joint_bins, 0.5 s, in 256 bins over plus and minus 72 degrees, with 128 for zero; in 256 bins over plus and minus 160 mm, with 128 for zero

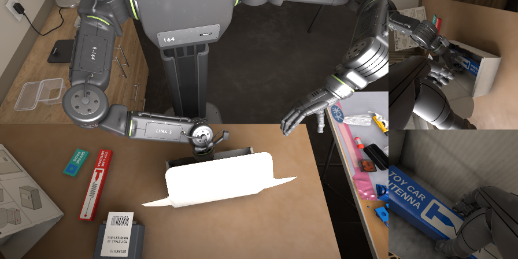R joints 78 19 -111 98 33 -64 105, 514 8 861, -1 11 -99, 100 -2 -1, 38, tips 13 14 105, 17 65 105, 3 65 105, -10 65 102, -23 65 92. L joints 85 77 -84 116 110 -56 -85, 477 249 1066, 54 -3 -84, 26 96 14, 75, tips 12 4 104, 18 -83 106, 3 -83 106, -11 -83 103, -23 -83 88. Torso joints 770. Base. Camera 676 -62 1560, -45 5 -89, 17 98 -3

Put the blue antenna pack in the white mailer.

127 128 128 127 127 128 128 145 128 112 131 128 139 129 128 135 129 128 133 128 128 131 128 128 128 128 128 128 128 128 236 128 128 128 128 128 128 128 128 128 128 128 128 128 128 128 128 128 128 128
